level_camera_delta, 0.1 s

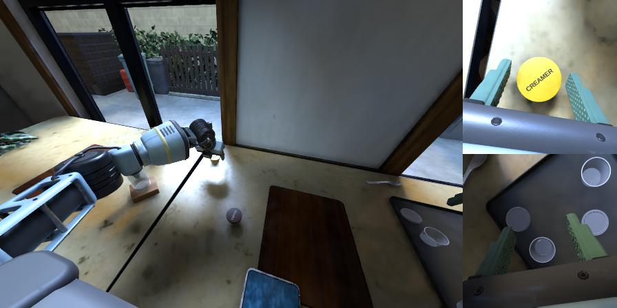R 629 363 218, 30 90 32, 73 -1 -68, 63. L -77 463 554, 12 89 44, 96 1 -27, 68. Base. Head 17 39. Camera 497, 0 63 78, 100 0 0

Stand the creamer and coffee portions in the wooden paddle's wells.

R500500500500500500500 L500500500501500500479 E499500
